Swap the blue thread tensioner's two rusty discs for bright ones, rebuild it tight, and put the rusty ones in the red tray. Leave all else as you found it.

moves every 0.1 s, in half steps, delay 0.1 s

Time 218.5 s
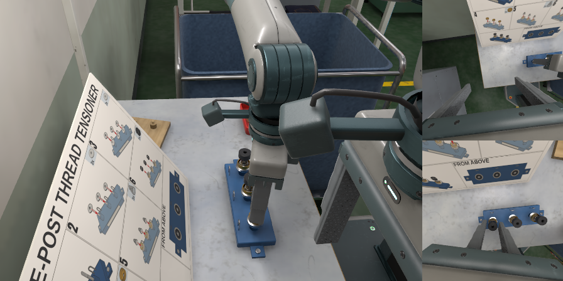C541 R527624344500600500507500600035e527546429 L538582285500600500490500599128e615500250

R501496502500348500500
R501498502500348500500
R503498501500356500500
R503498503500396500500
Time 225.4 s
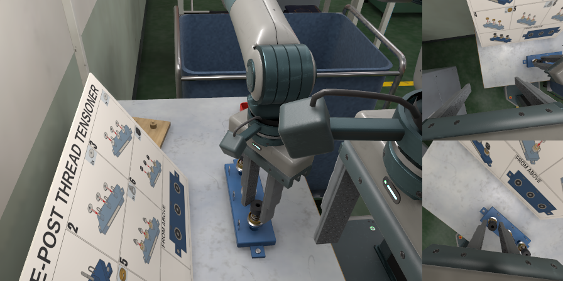C541 R527624344500600500430500572034e526549429 L538582285500600500490500599128e615500250

hold
R501498502498476501500
hold
hold
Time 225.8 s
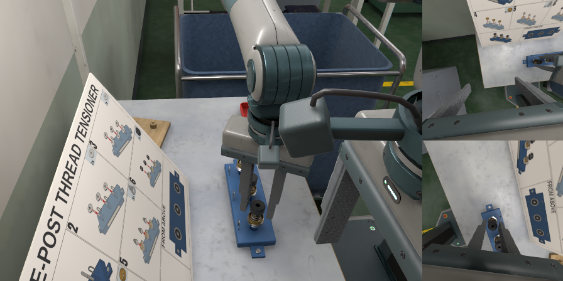C541 R527624344500600500406500533034e526549429 L538582285500600500490500599128e615500250

hold
R503498501500546500465
R503498501500592500500
R501498502500630500500
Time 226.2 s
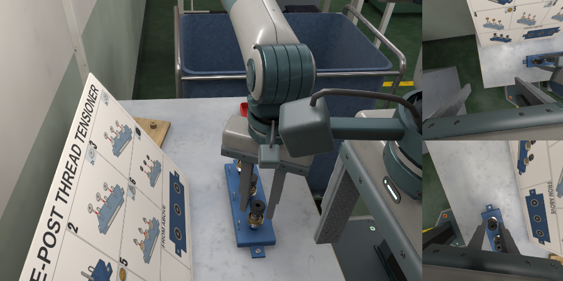C541 R527624344500600500407500537026e526550430 L538582285500600500490500599128e615500250

R501498502500646500500
R501498502500650500500
R501498502500652500500e503484497
R501498502500652500500
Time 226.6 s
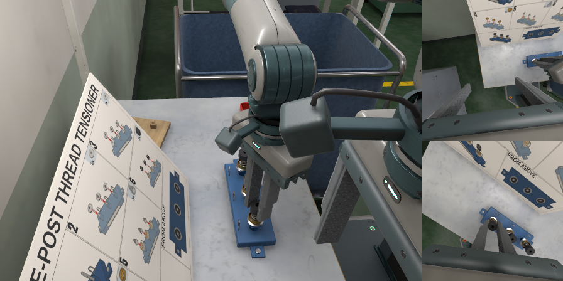C541 R527625344500600500456500590024e526548429 L538582285500600500490500599128e615500250

R501498502500652500500
R501498502500650500500
R501498504500650500500
R501498504500652500500
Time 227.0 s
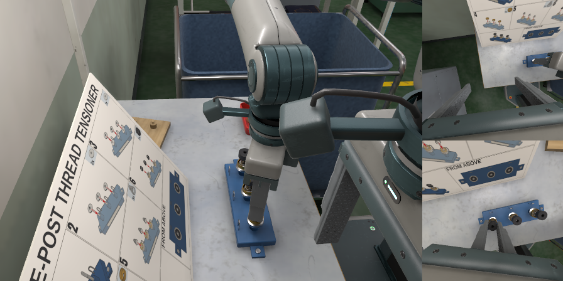C541 R527625344500600500538500593024e527546429 L538582285500600500490500599128e615500250

R501498504500652500500
R501498504500652500500
R501498504500652500500
R501498504500652500500e505478491
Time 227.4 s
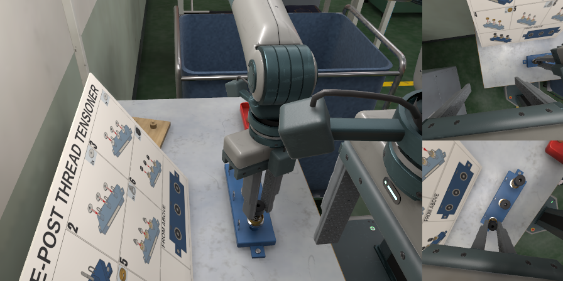C541 R527625344500600500594500534024e527544428 L538582285500600500490500599128e615500250

R501498504500652500500
R501498504500650500500
R501498504500650500500
R501498504500652500500
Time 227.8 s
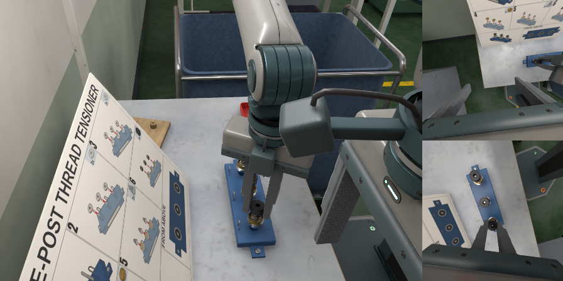C541 R527625344500600500588500453024e528540428 L538582285500600500490500599128e615500250

R501498504500652500500
R503498503500652500500
R503498503500652500500
R503498503500650500500
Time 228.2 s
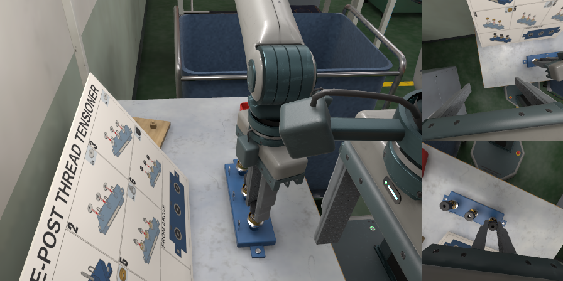C541 R527625344500600500525500403024e529536427 L538582285500600500490500599128e615500250

R503498503500650500500e512470487
R503498503500650500500
R503498503500644500500
R503498503500606500500
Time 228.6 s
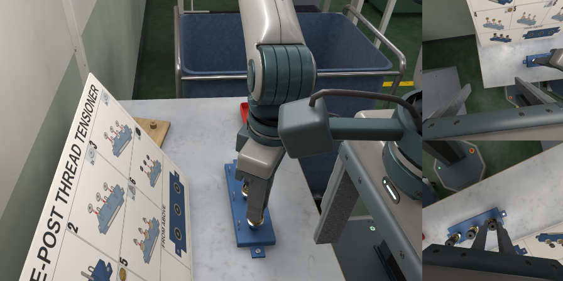C541 R527625344500600500445500416024e530531426 L538582285500600500490500599128e615500250

hold
R503498501500524500500
hold
hold
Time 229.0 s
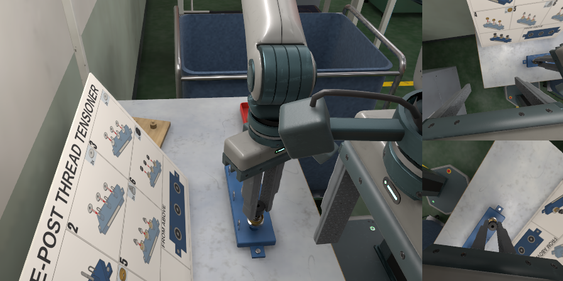C541 R527625344500600500414500449024e531528425 L538582285500600500490500599128e615500250

hold
R503498501500454500511
R503498503500408500500
R501498504500370500500
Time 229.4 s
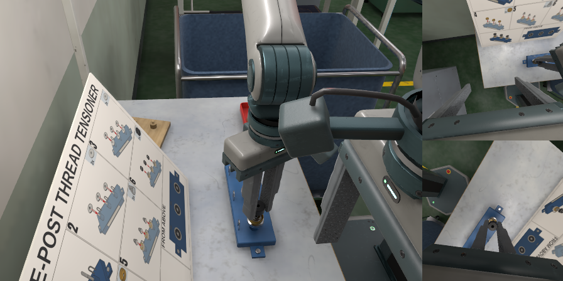C541 R527625344500600500416500446026e531529425 L538582285500600500490500599128e615500250

R500498504500356500500
R501498502500350500500
R501498502500350500500
R503500501500348500500
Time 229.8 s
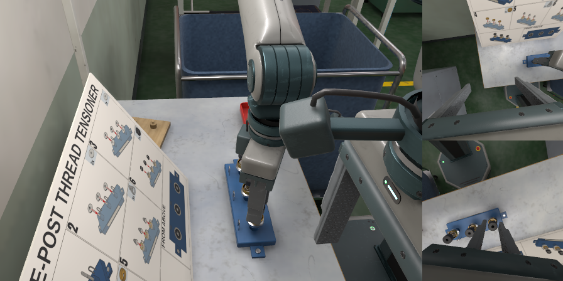C541 R527625344500600500474501403035e530534426 L538582285500600500490500599128e615500250

R501498504500348500500
R501498504500348500500
R501498504498348501500e494522502
R503498501498350501500
